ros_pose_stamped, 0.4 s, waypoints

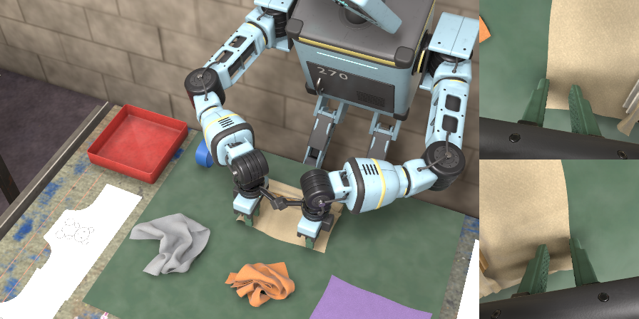R 590 -88 876, -2 0 -100, 100 -1 -2, 26. L 587 81 875, -1 1 -100, -100 0 1, 26. Base. Camera 1405 322 2158, -58 -31 -75, -44 90 -3
right_pose: {position: {x: 0.5898, y: -0.0884, z: 0.8758}, orientation: {x: -0.712, y: -0.703, z: 0.004, w: 0.007}}
right_gripper: {position: 0.0264}
left_pose: {position: {x: 0.5867, y: 0.0808, z: 0.8749}, orientation: {x: 0.706, y: -0.708, z: -0.006, w: 0.002}}
left_gripper: {position: 0.0257}
base: {forward: 0.0000, left: 0.0000, turn_left: 0.000}

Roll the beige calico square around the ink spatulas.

right_pose: {position: {x: 0.5902, y: -0.0870, z: 0.8652}, orientation: {x: -0.711, y: -0.703, z: 0.004, w: 0.006}}
left_pose: {position: {x: 0.5877, y: 0.0807, z: 0.8643}, orientation: {x: 0.706, y: -0.708, z: -0.006, w: 0.002}}
base: {forward: -0.0001, left: -0.0001, turn_left: 0.000}
